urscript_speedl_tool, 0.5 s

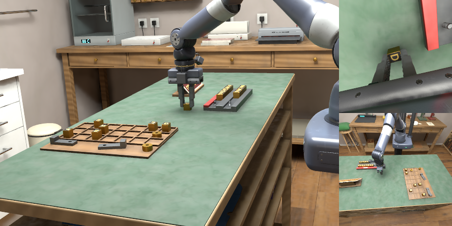R 39 359 1423, 1 100 0, 93 -1 -38, 23. Base. Camera 1243, -2 26 96, 100 6 0

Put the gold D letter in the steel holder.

speedl(in_tool([0.007, 0.011, -0.087, 0.00, 0.00, 0.00]), a=5)
rq_move(255)
set_base([0.000, 0.000, 0.000])
